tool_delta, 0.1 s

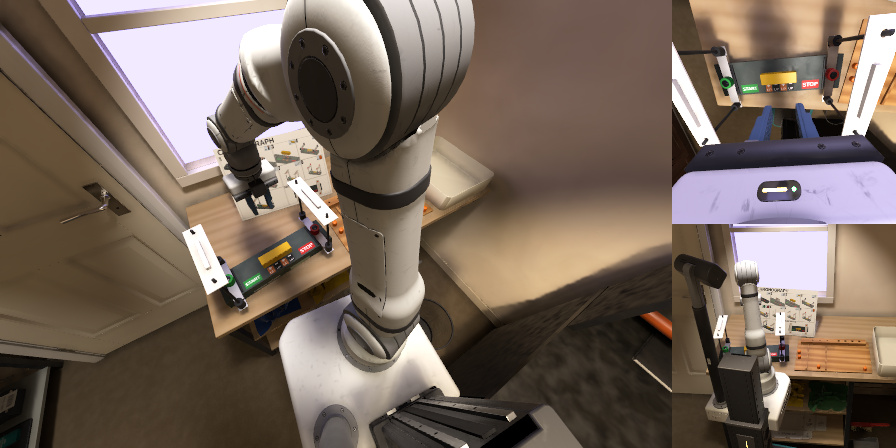R -203 467 401, 0 100 -1, 79 1 61, 33. Base. Head -23 54. Camera 776, 0 81 59, 100 0 0

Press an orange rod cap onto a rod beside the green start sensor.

R501555498499500500500 B500500500
